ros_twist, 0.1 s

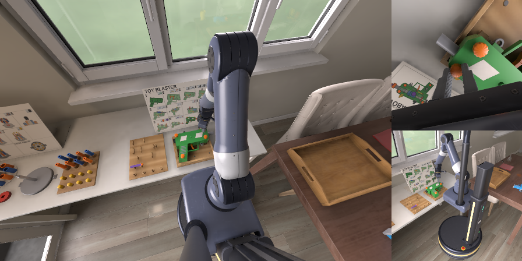R 432 -17 823, 1 0 -100, -82 57 -1, 21. Base. Head -13 58. Camera 8 138 1519, 52 -12 -85, -23 -97 0

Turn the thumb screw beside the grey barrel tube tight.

twist: {linear: {x: 0.004, y: -0.005, z: -0.003}, angular: {x: 0.00, y: 0.00, z: 0.00}}
gripper: {position: 0.036}
cmd_vel: {linear: {x: 0.000, y: 0.000}, angular: {z: 0.00}}
head: {pan: 0.00, tilt: 0.00}
